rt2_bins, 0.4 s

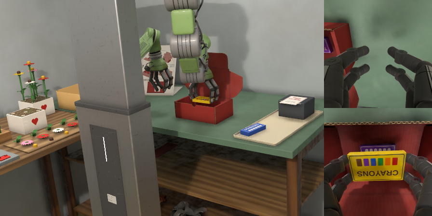R 460 6 91, 0 -1 -100, 1 100 -1, 90, tips 19 -55 147, 18 51 147, -18 52 147, -18 -54 146. L 429 225 130, 10 -7 -99, 1 100 -7, 30, tips 18 23 147, 18 -23 147, -18 -23 147, -18 23 146. Base. Camera -1084 -1077 629, 72 63 -29, 63 -77 -9

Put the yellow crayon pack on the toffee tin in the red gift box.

0 131 128 88 128 128 128 103 128 127 128 128 130 128 128 129 128 128 127 128 128 128 128 128 128 128 194 128 128 128 128 128 128 128 128 128 128 128 128 128 128 128
